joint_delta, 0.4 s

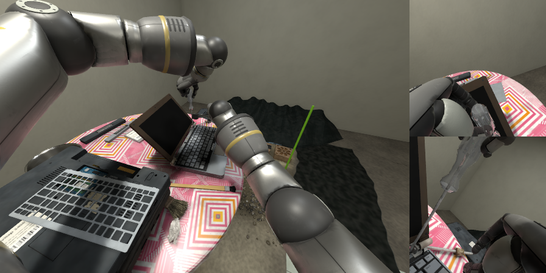R joints 114 -19 -45 47 9 -45 33, 916 237 68, 33 28 -90, 85 34 41, 7, tips 13 25 105, 13 53 106, 6 37 62, -8 34 55, -18 33 50. L joints -14 147 64 78 71 -101 146, 866 302 184, 35 11 -93, 20 -98 -5, 7, tips 14 -25 104, 14 -52 106, 5 -38 52, -9 -36 47, -18 -35 43. Torso joints 5. Camera 412 35 387, 72 32 -61, 40 -91 0

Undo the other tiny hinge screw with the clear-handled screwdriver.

R501499500497500501500499t500501500i500500500m500500500l500500500 L497500500498502501502493t507484494i502518493m500500500r500501500l501501501
